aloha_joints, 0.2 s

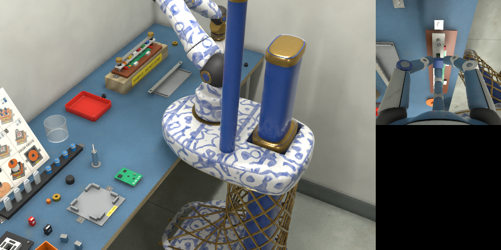R joints 15 55 -63 120 67 52 90, 227 -361 85, 0 -2 -100, -87 49 -1, 19, tips 0 -20 146, 17 10 146, -12 7 146. Torso joints 579. Base. Camera -530 1265 1275, 37 -67 -64, -87 -48 0
[0.266, 0.955, -1.106, 2.095, 1.171, 0.900, 1.573, 0.14, 0.000, -0.020, 0.146, 0.017, 0.010, 0.146, -0.012, 0.007, 0.146, 0.579, 0.000, 0.000, 0.000]

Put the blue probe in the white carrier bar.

[0.278, 0.965, -1.080, 2.102, 1.205, 0.874, 1.549, 0.03, 0.000, -0.014, 0.144, 0.009, 0.005, 0.143, -0.006, 0.004, 0.143, 0.579, 0.000, 0.000, 0.000]
